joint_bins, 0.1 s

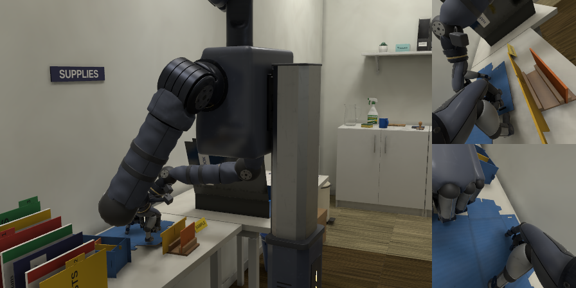R joints 16 17 -20 74 46 -54 -43, 539 -160 14, 2 1 -100, 68 73 3, 70, tips 14 -14 121, 15 99 125, 6 44 74, -10 40 67, -22 39 60. L joints 27 15 -65 85 42 -49 -18, 409 -69 31, 0 -1 -100, -30 95 -1, 3, tips 17 -22 107, 20 -35 72, 6 -44 74, -10 -40 66, -21 -39 60. Torso joints 801. Base. Camera -498 1073 577, 49 -86 -15, -87 -50 -1

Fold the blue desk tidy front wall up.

128 128 128 128 128 128 128 147 128 128 128 128 128 128 128 128 128 128 128 128 128 128 128 127 125 127 120 129 132 125 7 128 128 128 128 128 128 128 128 128 128 128 128 128 128 128 128 128 128 128
